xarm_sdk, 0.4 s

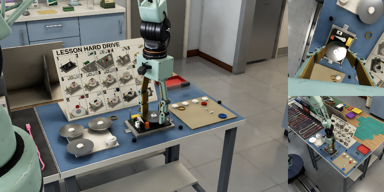R 761 158 49, 0 0 -100, 14 99 0, 93. Base. Camera -110 -517 665, 69 57 -44, 64 -77 0
arm.set_servo_cartesian([761.0, 158.3, 49.3, -180.0, -0.1, 171.9])
arm.set_gripper_position(448)
base.move(0.0, 0.0, 0.0)

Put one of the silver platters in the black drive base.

arm.set_servo_cartesian([761.1, 158.2, 35.3, -180.0, -0.1, 171.9])
arm.set_gripper_position(390)
base.move(0.1, 0.0, 0.0)
